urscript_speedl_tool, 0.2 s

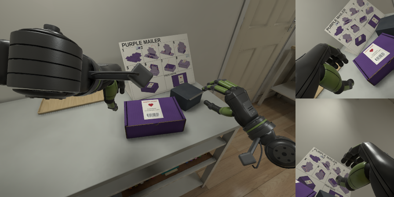R 196 272 368, -48 34 81, -19 -94 29, 33, tips 15 23 125, 21 71 125, 4 70 125, -12 71 121, -27 73 110. L -82 226 299, 3 96 27, -9 27 -96, 41, tips 14 -19 124, 21 -75 126, 4 -75 125, -12 -75 122, -28 -77 109. Base. Head 13 37. Camera 462, 0 61 79, 100 0 0

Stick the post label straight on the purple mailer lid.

halt
